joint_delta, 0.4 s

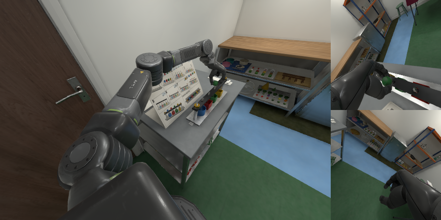R joints 140 71 -105 103 -89 82 -148, 474 -370 323, 0 0 -100, 100 0 0, 12, tips 14 28 125, 15 66 126, 6 43 74, -10 41 66, -22 39 60. L joints 105 40 -103 46 120 -58 -39, 684 339 150, 3 3 -100, -79 61 0, 20, tips 15 -30 124, 23 -65 125, 6 -66 125, -10 -43 55, -22 -42 51. Torso joints 230. Base. Head 50 41. Camera 97 64 521, 42 58 -70, 76 -64 -8

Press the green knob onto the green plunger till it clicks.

R498498499497500499500500t500500500i500500500m500500500l501500499 L483500503501495516495484t502475491i498512496m500512495r500500500l501501501 E499500
